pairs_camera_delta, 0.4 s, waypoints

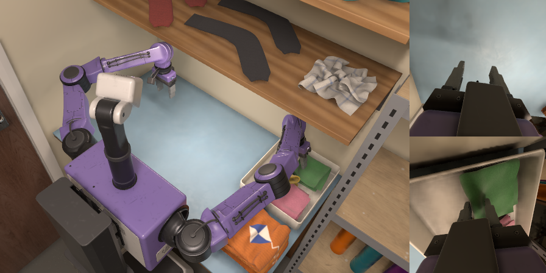R 390 111 1435, 27 73 62, 71 28 -65, 32. L -167 -196 1509, 0 61 80, 77 51 -39, 59. Base. Camera 1189, 4 -64 -76

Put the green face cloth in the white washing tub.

R: position x=-10 y=-13 z=-1 grip=+4 | L: position x=+0 y=+0 z=+0 | base forward=+0 left=+0 turn_left=+0.0
